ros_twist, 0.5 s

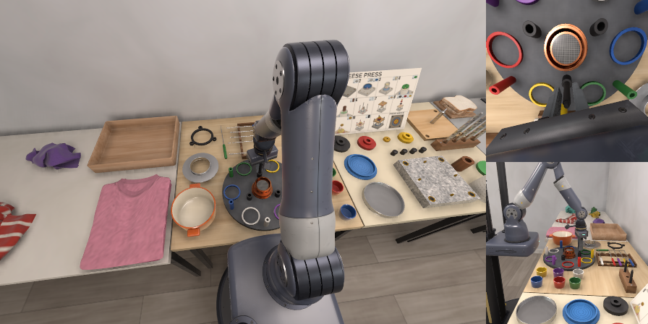R 460 17 80, 0 0 -100, -26 97 0, 24. Base. Head -7 54. Camera 13 145 764, 58 -7 -81, -12 -99 0

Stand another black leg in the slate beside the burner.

twist: {linear: {x: 0.004, y: -0.002, z: 0.080}, angular: {x: 0.00, y: 0.00, z: 0.00}}
gripper: {position: 0.024}
cmd_vel: {linear: {x: 0.000, y: 0.000}, angular: {z: 0.000}}
head: {pan: 0.00, tilt: 0.00}
